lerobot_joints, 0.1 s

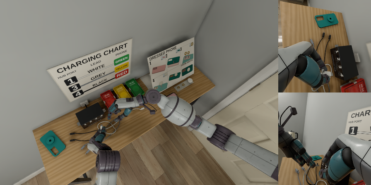R joints 48 12 -33 79 84 -51 -28, 756 137 147, -5 68 -73, 59 61 53, 9, tips 21 37 153, 23 79 155, 9 54 93. L joints 37 41 -33 109 28 -73 148, 742 224 108, 64 -60 -48, -17 -72 67, 2, tips 21 -43 154, 24 -74 155, 9 -56 79. Torso joints 549. Base. Camera 481 244 926, 36 -36 -86, -58 -81 9
{"right_j1.pos": 48.4, "right_j2.pos": 12.1, "right_j3.pos": -32.5, "right_j4.pos": 79.2, "right_j5.pos": 83.5, "right_j6.pos": -50.8, "right_j7.pos": -28.3, "right_grip.pos": 8, "right_thumb_x.pos": 21.3, "right_thumb_y.pos": 37.0, "right_thumb_z.pos": 153.2, "right_index_x.pos": 23.3, "right_index_y.pos": 78.6, "right_index_z.pos": 154.9, "right_middle_x.pos": 9.0, "right_middle_y.pos": 54.1, "right_middle_z.pos": 92.9, "left_j1.pos": 37.0, "left_j2.pos": 41.4, "left_j3.pos": -32.8, "left_j4.pos": 109.0, "left_j5.pos": 28.5, "left_j6.pos": -73.4, "left_j7.pos": 148.0, "left_grip.pos": 1, "left_thumb_x.pos": 20.9, "left_thumb_y.pos": -42.8, "left_thumb_z.pos": 153.6, "left_index_x.pos": 24.4, "left_index_y.pos": -73.7, "left_index_z.pos": 155.0, "left_middle_x.pos": 8.8, "left_middle_y.pos": -56.0, "left_middle_z.pos": 79.1, "t1.pos": 549.1, "forward.pos": 0.0, "left.pos": 0.0, "turn_left.pos": 0.0}

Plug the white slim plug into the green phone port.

{"right_j1.pos": 47.3, "right_j2.pos": 15.9, "right_j3.pos": -33.7, "right_j4.pos": 84.6, "right_j5.pos": 75.4, "right_j6.pos": -49.7, "right_j7.pos": -14.4, "right_grip.pos": 8, "right_thumb_x.pos": 21.4, "right_thumb_y.pos": 36.8, "right_thumb_z.pos": 153.2, "right_index_x.pos": 23.4, "right_index_y.pos": 79.3, "right_index_z.pos": 154.9, "right_middle_x.pos": 8.9, "right_middle_y.pos": 54.1, "right_middle_z.pos": 93.0, "left_j1.pos": 37.3, "left_j2.pos": 40.3, "left_j3.pos": -35.2, "left_j4.pos": 109.4, "left_j5.pos": 17.7, "left_j6.pos": -77.4, "left_j7.pos": 151.2, "left_grip.pos": 0, "left_thumb_x.pos": 22.3, "left_thumb_y.pos": -55.9, "left_thumb_z.pos": 149.9, "left_index_x.pos": 26.2, "left_index_y.pos": -61.1, "left_index_z.pos": 151.1, "left_middle_x.pos": 8.8, "left_middle_y.pos": -55.2, "left_middle_z.pos": 79.6, "t1.pos": 549.0, "forward.pos": 0.0, "left.pos": 0.1, "turn_left.pos": 0.0}
